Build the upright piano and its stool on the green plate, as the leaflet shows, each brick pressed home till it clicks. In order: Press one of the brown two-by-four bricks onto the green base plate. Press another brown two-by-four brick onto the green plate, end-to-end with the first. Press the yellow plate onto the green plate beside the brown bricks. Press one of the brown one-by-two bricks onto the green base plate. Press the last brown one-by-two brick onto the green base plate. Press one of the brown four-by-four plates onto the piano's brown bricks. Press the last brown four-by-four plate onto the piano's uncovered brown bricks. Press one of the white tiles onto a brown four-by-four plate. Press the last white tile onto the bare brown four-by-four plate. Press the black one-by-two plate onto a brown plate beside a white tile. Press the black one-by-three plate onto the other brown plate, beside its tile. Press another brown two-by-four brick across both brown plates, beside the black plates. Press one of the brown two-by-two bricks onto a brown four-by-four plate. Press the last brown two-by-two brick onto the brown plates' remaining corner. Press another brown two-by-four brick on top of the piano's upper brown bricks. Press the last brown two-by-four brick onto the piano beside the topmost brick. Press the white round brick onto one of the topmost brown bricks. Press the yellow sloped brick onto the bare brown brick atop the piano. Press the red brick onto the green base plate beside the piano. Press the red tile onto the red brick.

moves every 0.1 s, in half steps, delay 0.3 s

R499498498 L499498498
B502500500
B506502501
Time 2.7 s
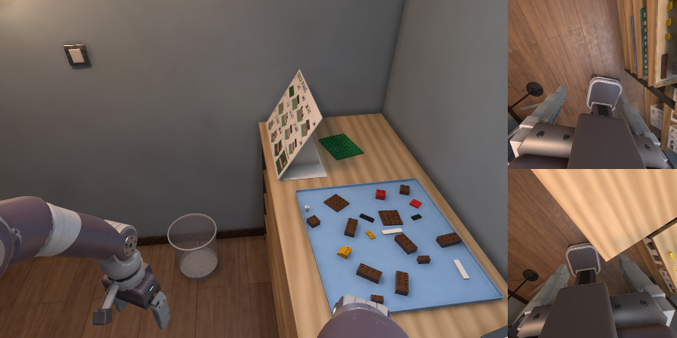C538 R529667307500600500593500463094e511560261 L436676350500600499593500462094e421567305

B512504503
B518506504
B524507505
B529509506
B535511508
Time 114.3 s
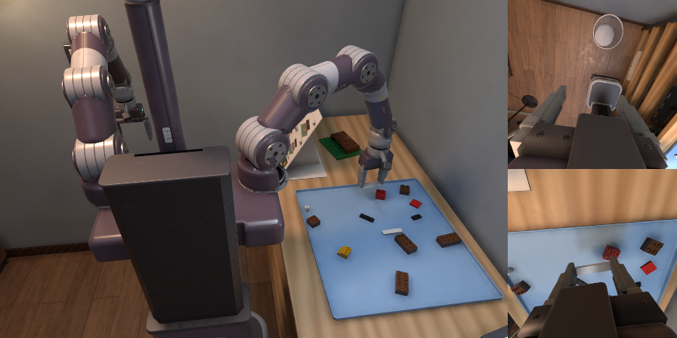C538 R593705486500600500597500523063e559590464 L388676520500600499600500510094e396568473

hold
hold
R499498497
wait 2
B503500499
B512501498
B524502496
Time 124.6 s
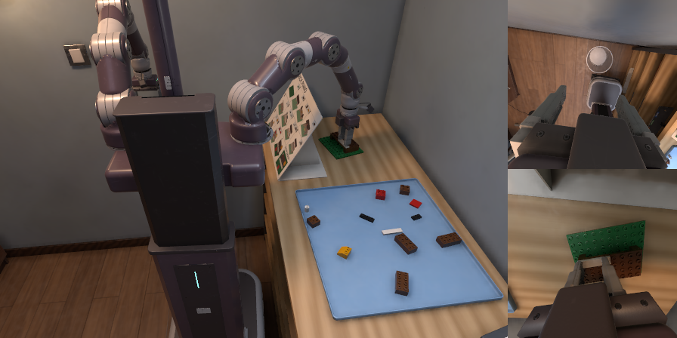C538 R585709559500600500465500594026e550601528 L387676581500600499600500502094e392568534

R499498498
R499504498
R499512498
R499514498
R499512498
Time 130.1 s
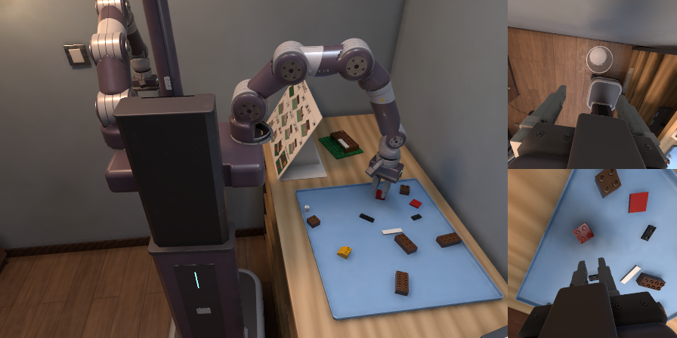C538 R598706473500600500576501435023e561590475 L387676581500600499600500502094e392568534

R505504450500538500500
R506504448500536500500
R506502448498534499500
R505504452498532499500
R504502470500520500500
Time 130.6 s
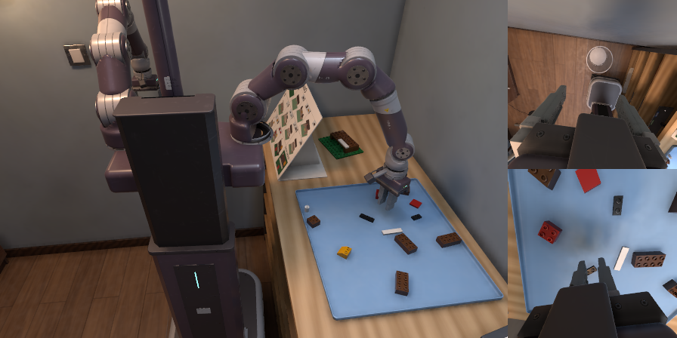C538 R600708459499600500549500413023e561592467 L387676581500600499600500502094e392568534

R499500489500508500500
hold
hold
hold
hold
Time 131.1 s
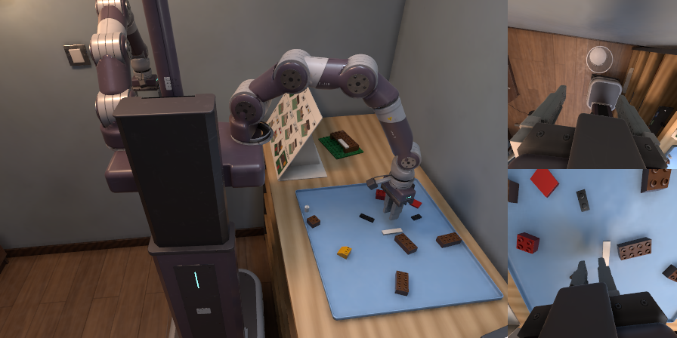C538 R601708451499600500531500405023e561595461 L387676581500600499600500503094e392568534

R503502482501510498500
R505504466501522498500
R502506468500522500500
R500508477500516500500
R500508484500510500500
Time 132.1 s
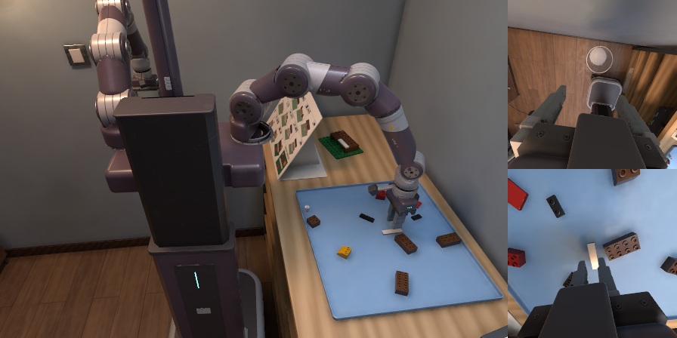C538 R602711444500600500514500401023e562599457 L387676581500600499600500502094e392568534

hold
hold
R498500501
hold
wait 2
R500514500
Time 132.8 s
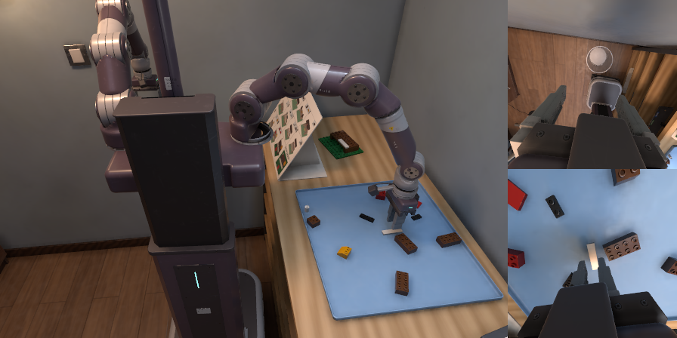C538 R602712444500600500515500401023e562599457 L387676581500600499600500502094e392568534

R500532500
R500536500
R498530499
R498516499
hold
R498498499
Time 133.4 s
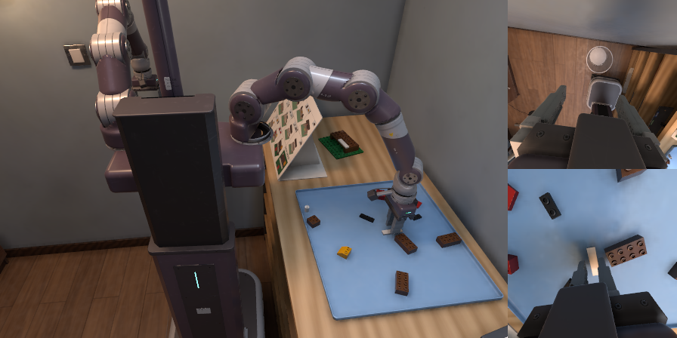C538 R602717444499600500515500401023e563604456 L387676581500600499600500503094e392568534

R498498499500500500477
hold
hold
hold
hold
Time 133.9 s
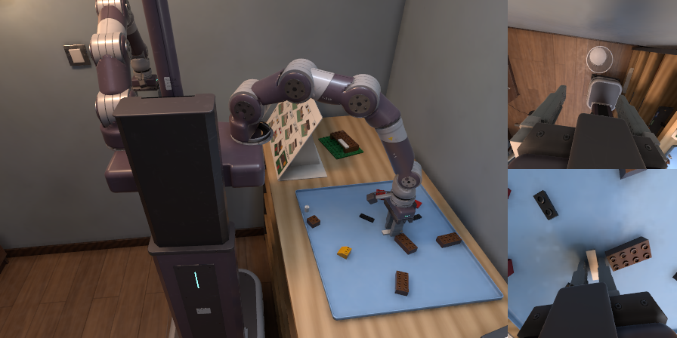C538 R602720444500600500515500401014e563606456 L387676581500600499600500503094e392568534

hold
R494482515500502500500
R490468537500508500500
R487466565500516500500
R485472587500522500500
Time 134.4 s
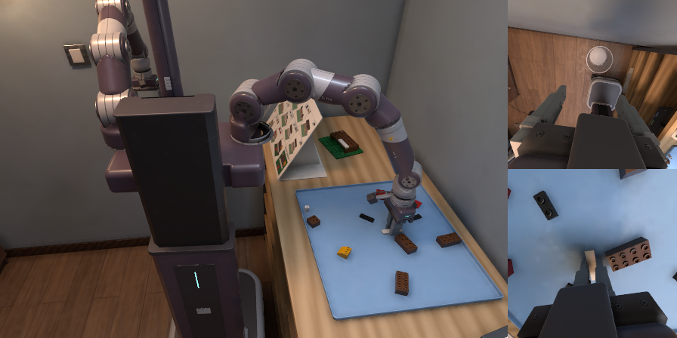C538 R602720444499600500515500401015e563606456 L387676581500600499600500502094e392568534

R482478599500524500500
R481480603502526501500
R479484602502528501500
R481486603502532501500
R481486603502534501500
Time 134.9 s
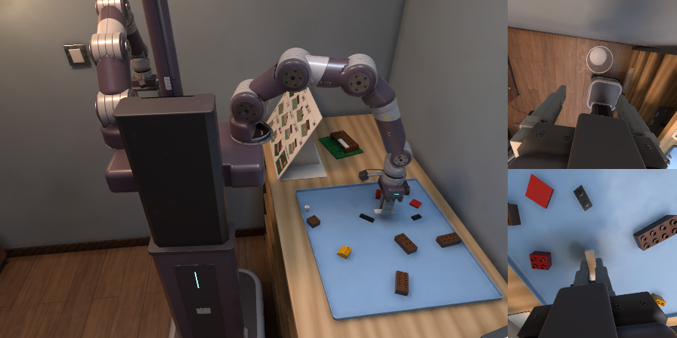C538 R599713463500600499499499400015e562596468 L387676581500600499600500503094e392568534

R482488601504534501500
R482488601504534501500
R480490600502534501500
R482490599502536501500
R482490599502536501500
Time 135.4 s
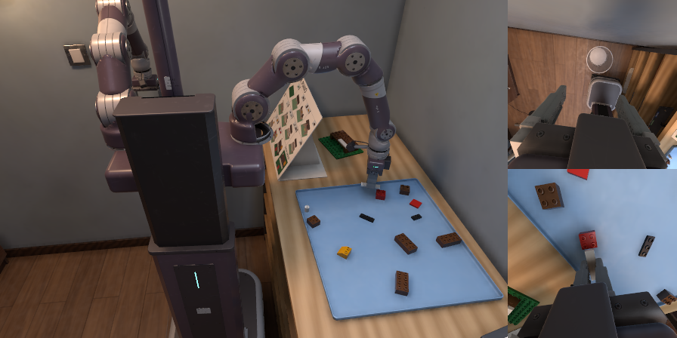C538 R594709491500600500470500405015e560591487 L387676581500600499600500502094e392568534

R483490597502536501500
R482492599502536501500
R482492601504536501500
R481492603504534501500
R483492603502532501500
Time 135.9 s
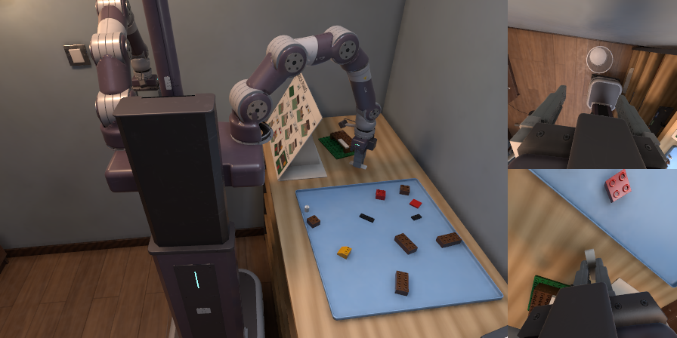C538 R589707518500600500440500420015e556590505 L387676581500600499600500502094e392568534

R481496603502532501500
R481496603502530499500
R482496601502528499500
R484498591502524501500
R487498581502520501500
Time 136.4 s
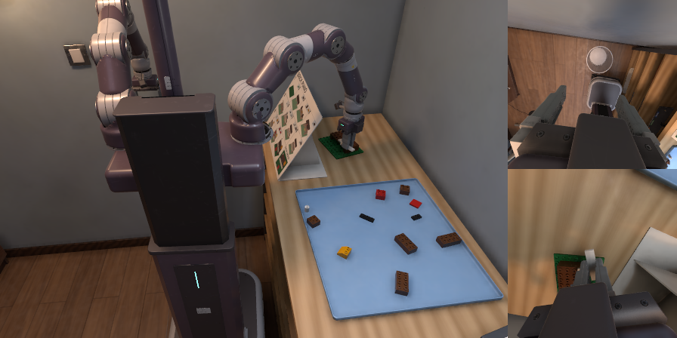C538 R584706546499600500418500443015e550593521 L387676581500600499600500502094e392568534

R489500565502516501500
R491504549502512499500
R494508531502508499500
R495510519
R496510509502502501500
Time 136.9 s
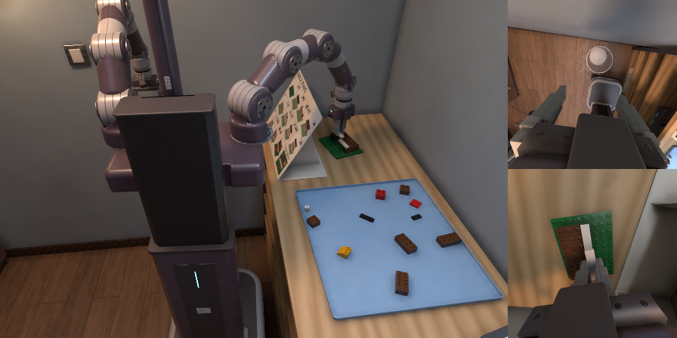C538 R580706570500600500408500462015e545601533 L387676581500600499600500502094e392568534

R498510499
R501504498
hold
hold
hold
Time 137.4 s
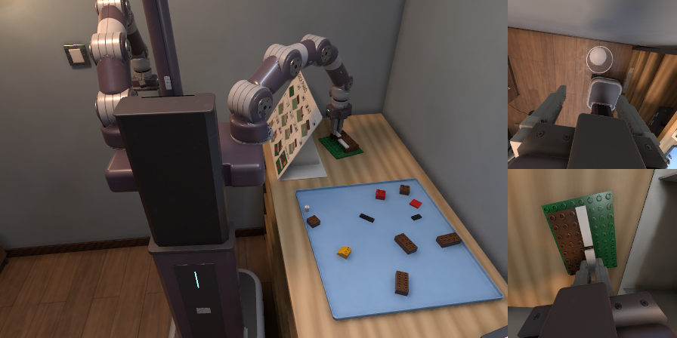C538 R579709575500600501406500466015e545605536 L387676581500600499600500502094e392568534

hold
hold
R499496496
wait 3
R496504499498500499500
R498510499
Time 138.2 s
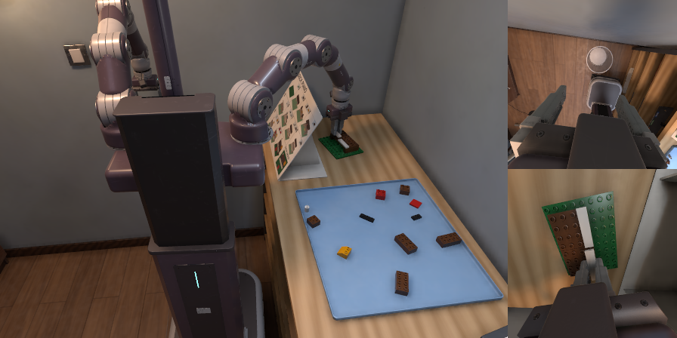C538 R580709575500600502406500466015e545605535 L387676581500600499600500502094e392568534

R498510499
R499508498501500498500
R499512498
R499514498
R497516497
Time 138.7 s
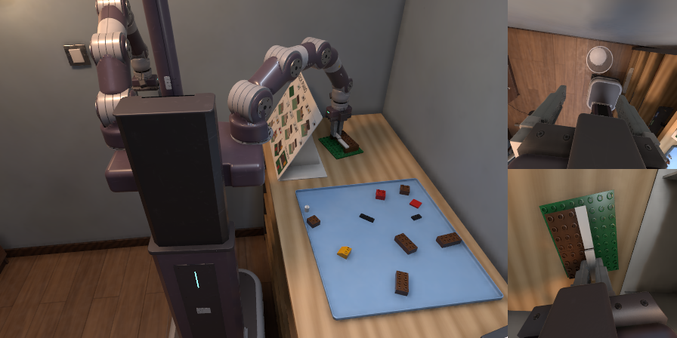C538 R579711575500600501406500466015e545607536 L387676581500600499600500502094e392568534

hold
hold
R496504499
R496496499
R499492498
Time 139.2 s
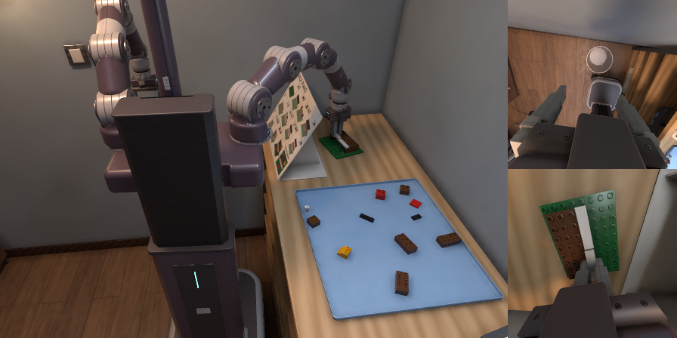C538 R579712575501600501406501466015e545608536 L387676581500600499600500502094e392568534

R499490496
hold
R497496495
R499502498
R501508498
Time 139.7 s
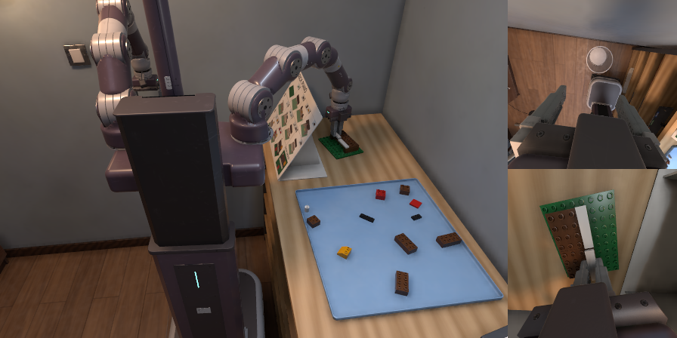C538 R579711575500600501406501466015e545607536 L387676581500600499600500502094e392568534

R499512498
R499514498
R499514498
hold
hold
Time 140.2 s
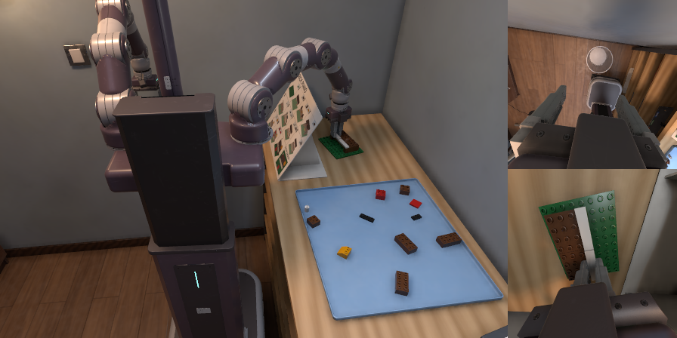C538 R579712575501600501406501466015e545608536 L387676581500600499600500502094e392568534

R498506499
R498498499500500500510
R498498499500500500508
hold
hold
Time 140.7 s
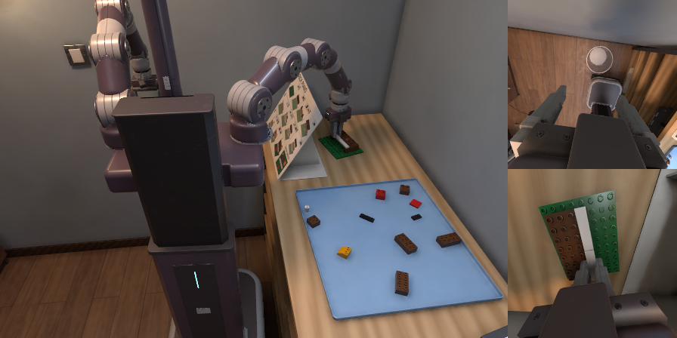C538 R579712575501600501406501466015e545608536 L387676581500600499600500502094e392568534

R497496497
R497488497499500502500
R498482499
R498486499499500502500
hold
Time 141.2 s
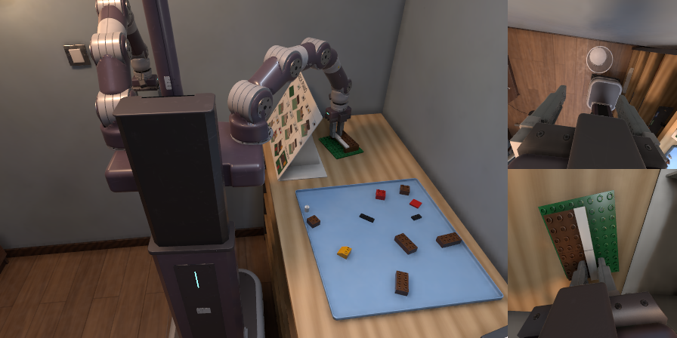C538 R579712575501600501406501466023e544608536 L387676581500600499600500502094e392568534

hold
R499498498500500500477
hold
hold
hold
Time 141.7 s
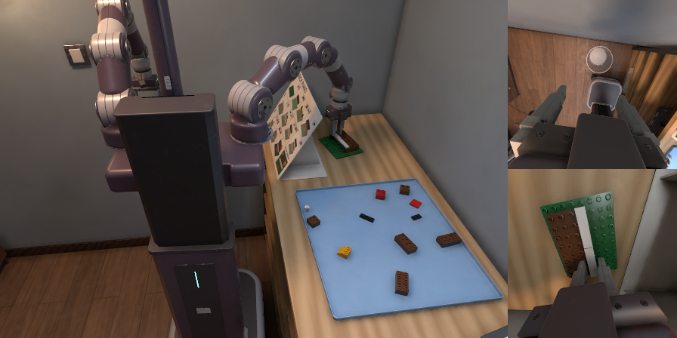C538 R579710575500600500406500466020e545607536 L387676581500600499600500502094e392568534

hold
R499500498
R499506498
R498510499
R498510499
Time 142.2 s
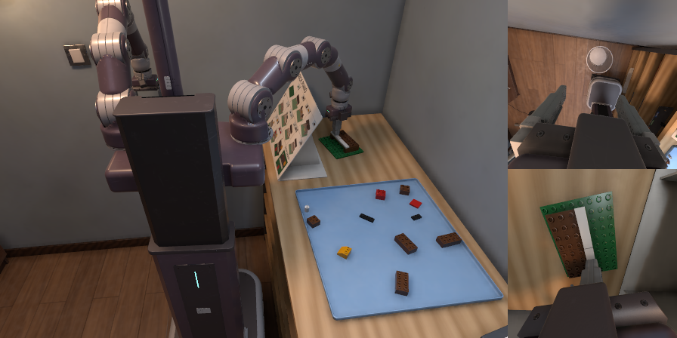C538 R579710575500600500406500466000e545607536 L387676581500600499600500502094e392568534

R499514498
R499520498
hold
hold
hold
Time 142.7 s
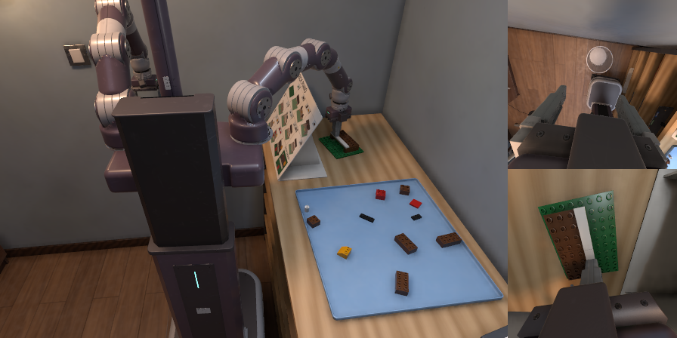C538 R579712575500600500406500466000e545609536 L387676581500600499600500502094e392568534

R498506499
R499494496
R505480483
R512466462
R522468433
R530476409500498500522
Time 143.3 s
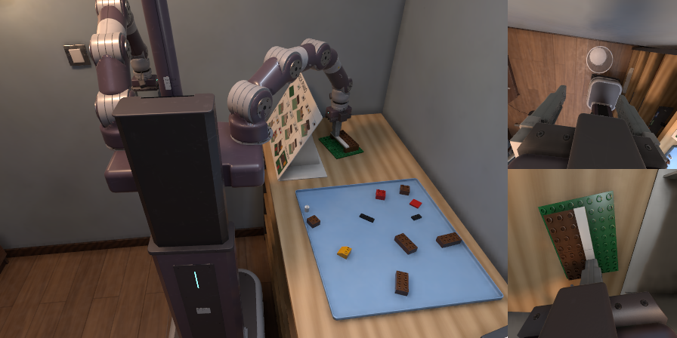C538 R579712575500600500406500466000e545608536 L387676582500600499600500502094e392568534

R537486400
R539492401500500500540
R539494401498500499522
R537494398498500499506
R537496398
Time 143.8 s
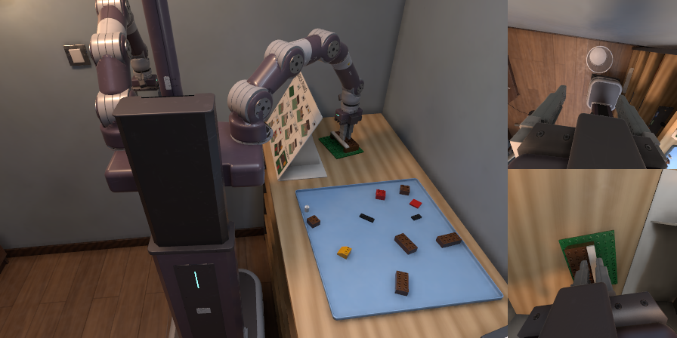C538 R587705557500600501406500465022e550598526 L387676581500600499600500502094e392568534

R539498401498498499500
R537500398
R537500398
R539500399
R539500401
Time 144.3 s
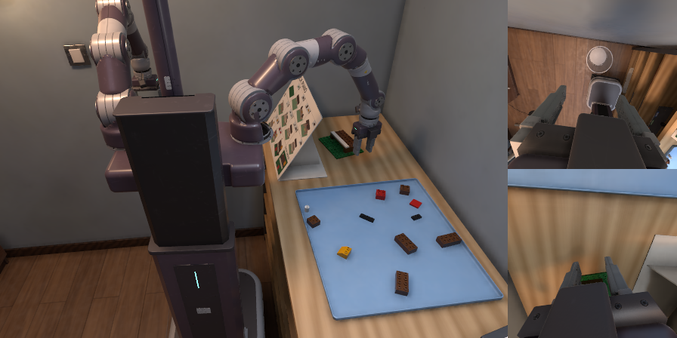C538 R598705530500600501406500465046e558594510 L387676581500600499600500502094e392568534

R539502399500498500500
R539502399
R537502400
R537504400
R539506401
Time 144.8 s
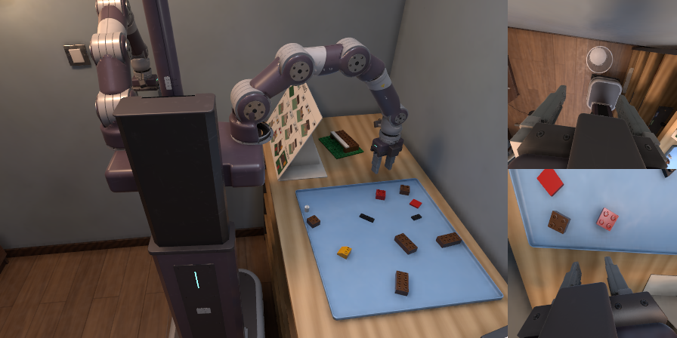C538 R609706503499600501407500464046e564596493 L387676581500600499600500502094e392568534

R538506403
R537506408499498498500
R532508419
R526510434
R519510451
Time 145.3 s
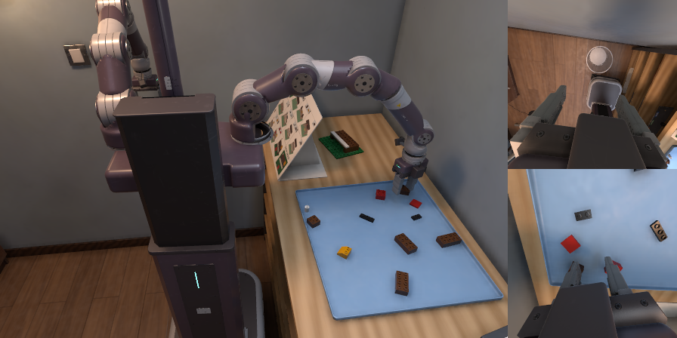C538 R620707476499600501407499463046e568604477 L387676581500600499600500502094e392568534

R513512468
R506514479
R503508490
hold
hold
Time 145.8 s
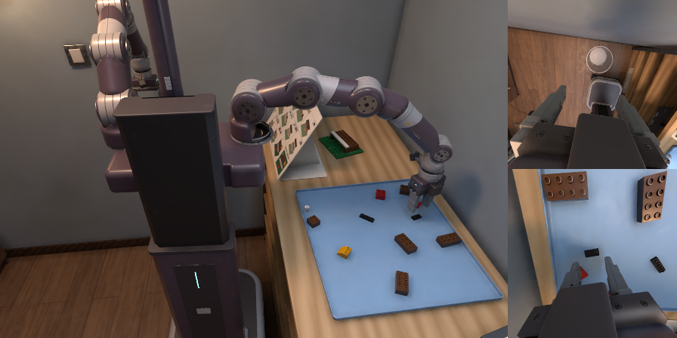C538 R626710460499600501407500463046e570614468 L387676581500600499600500502094e392568534

hold
hold
hold
R500498500
hold
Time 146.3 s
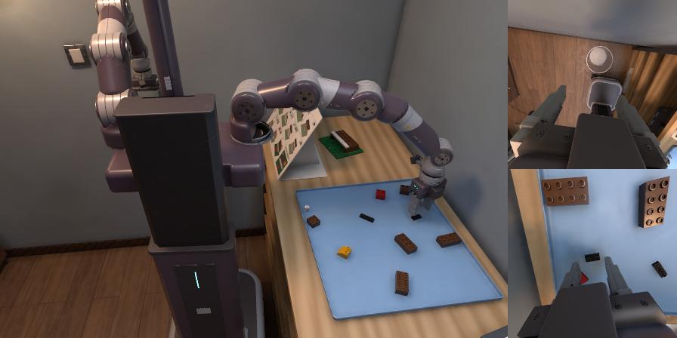C538 R627712459500600500407500463046e570615467 L387676581500600499600500502094e392568534

hold
hold
R500514492
R502530486500502500500
R501536488
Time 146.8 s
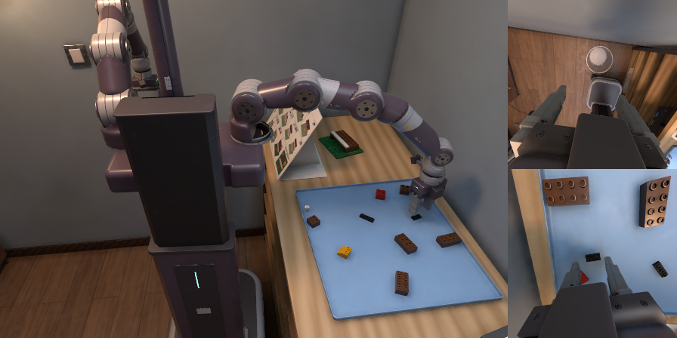C538 R627712459500600500407500463046e570616467 L387676581500600499600500502094e392568534

R502532494
R498518499
R498504499
hold
R498498499500500500460
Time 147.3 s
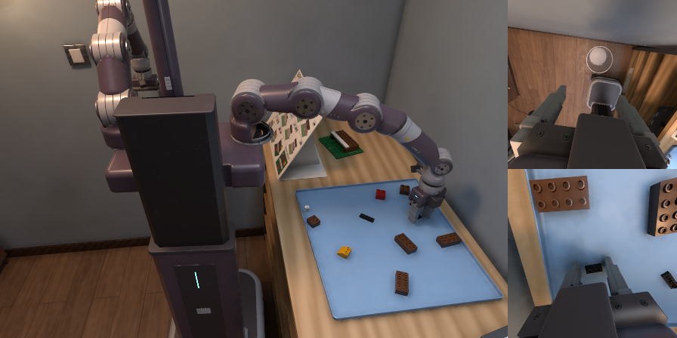C538 R628720457499600500407500464046e570624466 L387676581500600499600500502094e392568534

R498498499500500500460
R498498499500500500469
hold
hold
hold
R493480517500496500500
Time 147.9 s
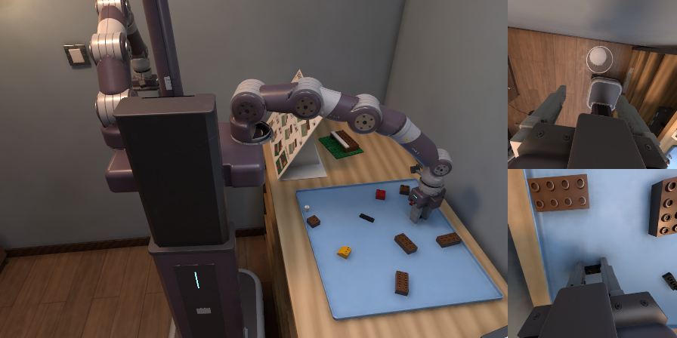C538 R628720457499600500407500463031e570625466 L387676581500600499600500502094e392568534

R486466538500490500500
R475464564500480500500
R465470586500474500500
R462476597499470502500
R463480600501466502500
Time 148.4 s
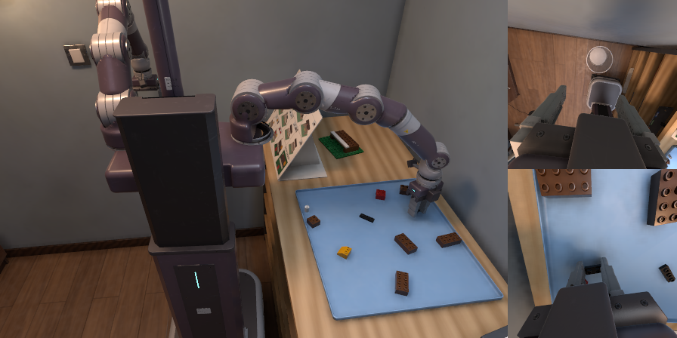C538 R626716463500600500409500458031e570619468 L387676581500600499600500503094e392568534

R464484598501466502500
R464486598502464501500
R463488594502462501500
R466488590501462502500
R469488587501464502500
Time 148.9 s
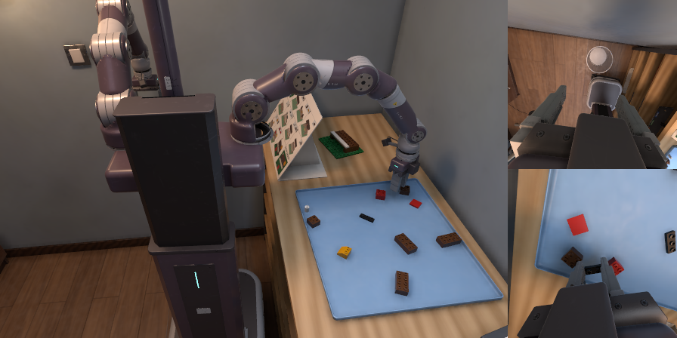C538 R617710489500600499426499433031e568605483 L387676581500600499600500502094e392568534

R467490584502464501500
R468492583502462501500
R470490581502464501500
R470492581500464500500
R468492583500462500500
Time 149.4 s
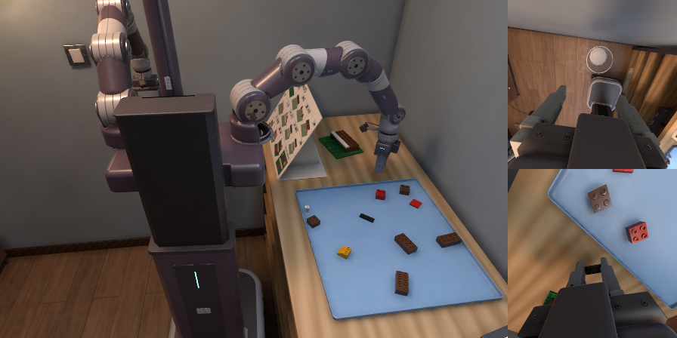C538 R608708513500600500454500411031e564599498 L387676581500600499600500502094e392568534

R467492584501464502500
R469492587501464502500
R468494589502464501500
R467494595502464501500
R464496596502466501500
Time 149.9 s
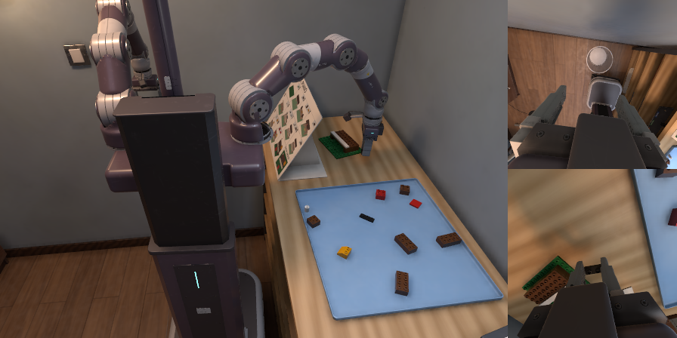C538 R600706537499600499487499401031e558598512 L387676581500600499600500502094e392568534

R464496596502466501500
R466496588502470501500
R471498579502476501500
R475502562502482501500
R481504547502486499500
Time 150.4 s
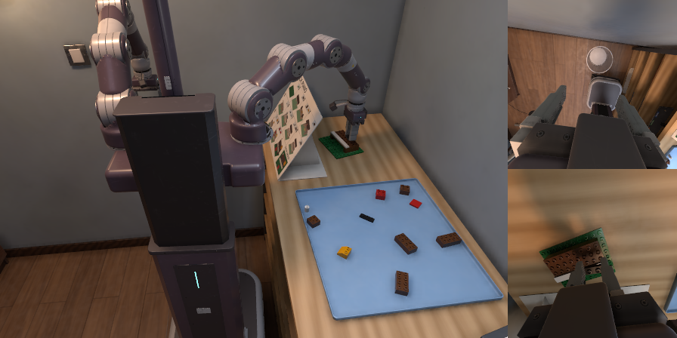C538 R590705563499600499520499402031e551603527 L387676581500600499600500502094e392568534

R487508532502490499500
R492512516
R496510507500498500500
R499508502
R499504498
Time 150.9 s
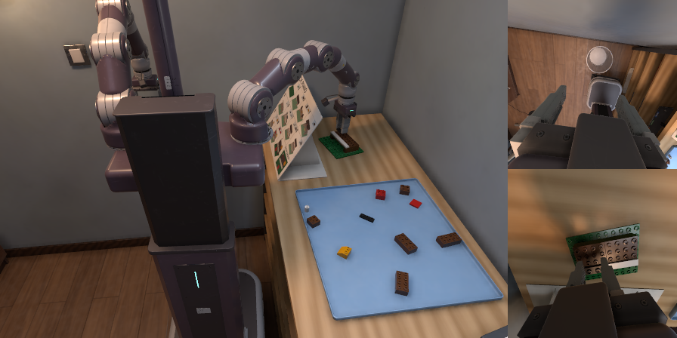C538 R585707577499600499534499406031e547610535 L387676581500600499600500502094e392568534

hold
hold
hold
hold
hold
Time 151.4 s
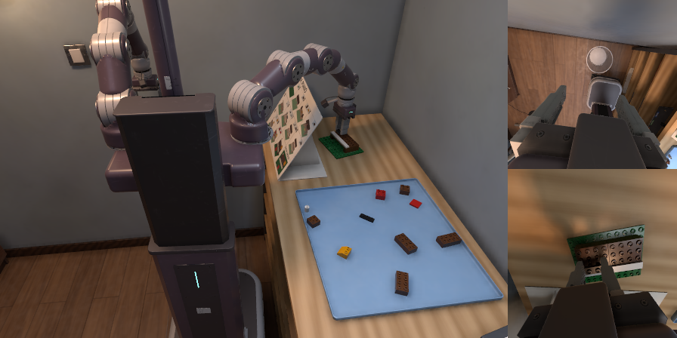C538 R585709578499600499534499406031e547613536 L387676581500600499600500502094e392568534

hold
R497496495
hold
R499498498
hold
R499500498
R499506498502500499500
R499510498
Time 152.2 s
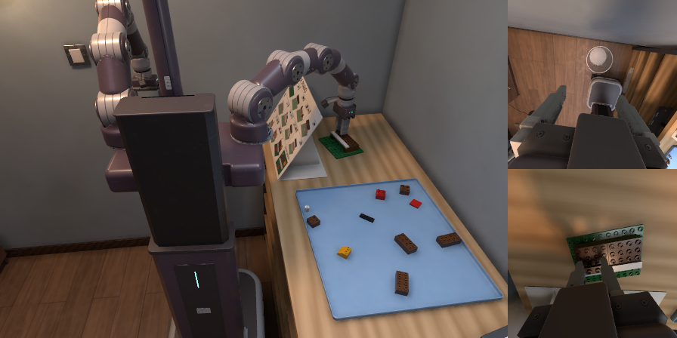C538 R585709577499600499534499406031e547612536 L387676581500600499600500502094e392568534

R499510498
R499508498
R499508498
R499508498501500498500
hold
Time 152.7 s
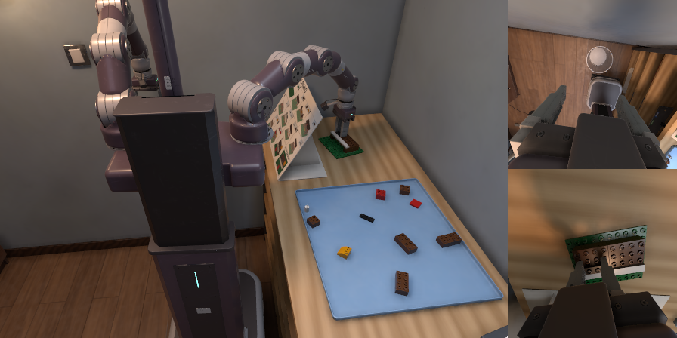C538 R585712577499600500534500406031e547614536 L387676581500600499600500502094e392568534

hold
hold
R498502499
R496498499500500500510
R496498499500500500508
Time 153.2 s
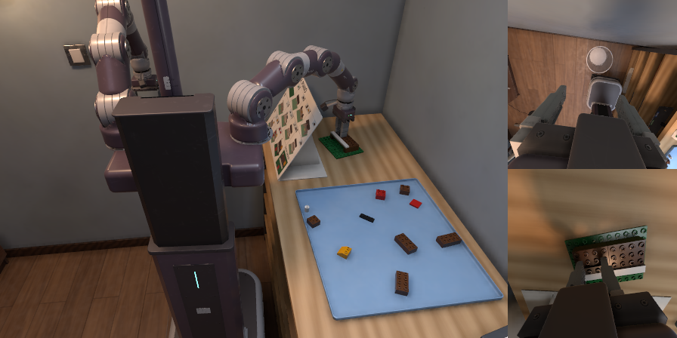C538 R585712577501600500534500406031e547614536 L387676581500600499600500502094e392568534

hold
hold
R499496498
R499486498
R497478497
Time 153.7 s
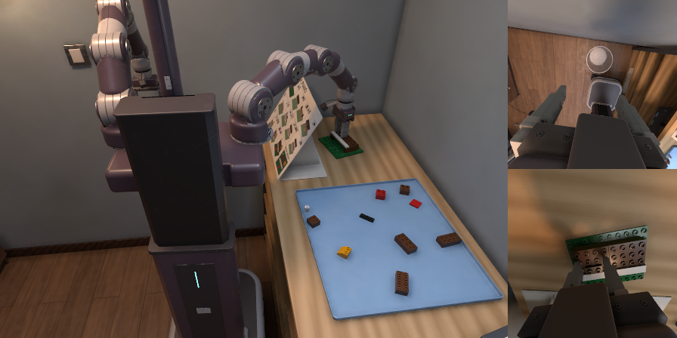C538 R585712578501600500534500406039e547614536 L387676581500600499600500502094e392568534

R489482495
R483490493499500502500
hold
R497496497
R499498498500500500473
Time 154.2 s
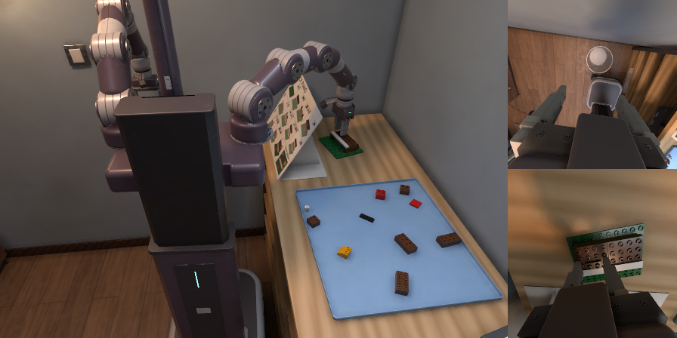C538 R584709577500600500534500406039e546611536 L387676581500600499600500502094e392568534

hold
hold
hold
hold
R499500498
